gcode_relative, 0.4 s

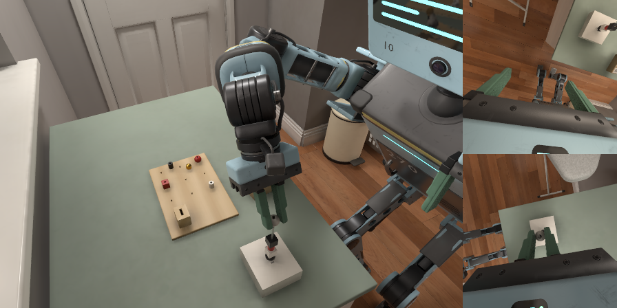R 573 1 177, 2 42 -91, 100 -6 -1, 19. L 420 206 278, 0 0 -100, 0 -100 0, 110. Base. Camera 778 251 617, -34 -66 -67, -88 48 -3

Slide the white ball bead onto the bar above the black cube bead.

T1 G91 G1 X-0.9 Y-0.1 Z-8.0 A0.0 B0.0 C0.0 S0.0
